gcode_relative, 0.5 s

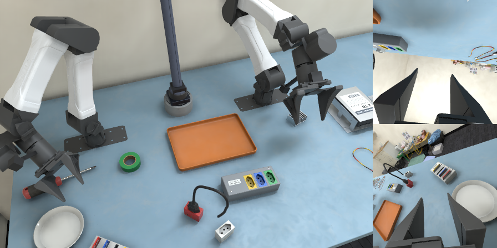R 304 -359 917, 69 50 -52, 35 -86 -36, 56. L 285 310 921, 82 -11 -57, 16 99 4, 75. Camera 744 -199 1554, -64 20 -74, 31 95 -1

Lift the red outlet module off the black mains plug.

T1 G91 G1 X6.9 Y28.4 Z-2.8 A-20.2 B-9.5 C18.3 S56.0
T2 G91 G1 X0.7 Y-7.1 Z5.7 A-0.4 B0.9 C-3.0 S75.0
